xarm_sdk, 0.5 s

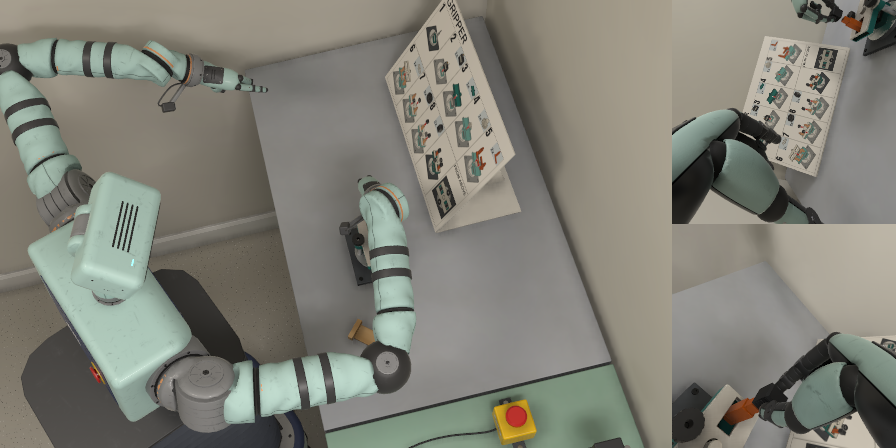R 543 -46 148, 1 1 -100, 41 91 1, 4, tips 13 27 105, 13 50 106, 5 37 53. L 478 302 223, 45 8 -89, -63 73 -26, 61, tips 13 11 103, 13 -89 104, 5 -37 63. Base. Camera 74 -784 1838, 21 40 -89, 81 -59 -7
right.set_servo_cartesian([542.7, -46.3, 148.2, 179.3, 0.2, 155.8])
right.set_gripper_position(40)
right.move_thumb(12.9, 27.1, 104.9)
right.move_index(13.0, 50.0, 105.5)
right.move_middle(5.3, 36.9, 53.4)
left.set_servo_cartesian([478.1, 301.7, 223.3, -163.8, 22.4, -132.6])
left.set_gripper_position(641)
left.move_thumb(12.8, 10.6, 103.2)
left.move_index(13.0, -88.8, 103.9)
left.move_middle(4.7, -36.7, 63.0)
base.move(0.0, 0.0, 0.0)

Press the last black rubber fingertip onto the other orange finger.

right.set_servo_cartesian([542.4, -45.2, 139.4, 179.8, -0.1, 155.8])
right.set_gripper_position(0)
right.move_thumb(14.7, 42.8, 99.9)
right.move_index(15.4, 35.2, 99.7)
right.move_middle(5.2, 36.9, 53.3)
left.set_gripper_position(639)
left.move_thumb(12.7, 10.2, 103.3)
left.move_index(12.9, -89.0, 104.2)
left.move_middle(4.7, -36.7, 62.9)
base.move(-0.1, -0.1, 0.0)
